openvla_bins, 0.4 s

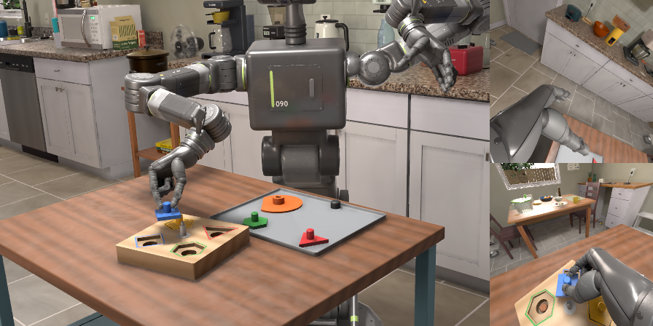R -173 87 1406, 3 92 -39, -100 5 4, 6, tips 15 29 124, 17 56 126, 7 45 63, -10 43 56, -22 42 51. L 421 -210 1508, -39 74 -54, -92 -37 15, 96, tips 15 12 123, 21 -106 124, 4 -106 125, -13 -107 122, -28 -104 102. Base. Camera 595, -6 -96 -29

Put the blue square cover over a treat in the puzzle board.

104 155 130 129 133 129 0 128 128 128 128 128 128 128 128 128 128 128 128 128 128 128 128 128 128 128 128 128 255 128 128 128 128 128 128 128 128 128 128 128 128 128 128 128 128 128 128
